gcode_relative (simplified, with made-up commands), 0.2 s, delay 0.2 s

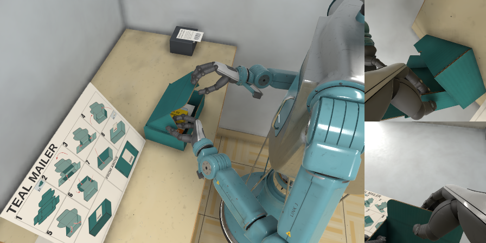R 411 19 990, 63 65 -42, 53 3 85, 31, tips 15 24 124, 21 70 126, 5 69 125. L 456 131 896, 100 -2 -9, 2 100 -1, 4, tips 15 -27 123, 21 -45 124, 4 -47 123. Base. Camera 196 632 1630, 25 -56 -79, -91 -41 0

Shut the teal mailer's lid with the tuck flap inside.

T1 G91 G1 X-4.4 Y-0.6 Z-4.8 A-0.1 B0.7 C0.7 S29.9
T2 G91 G1 X-21.8 Y4.0 Z-5.9 A1.7 B3.0 C0.0 S39.9
T2 M100 (thumb) -0.1 -1.5 0.8
T2 M100 (index) -0.3 -1.3 0.7
T2 M100 (middle) -0.1 -6.9 1.1
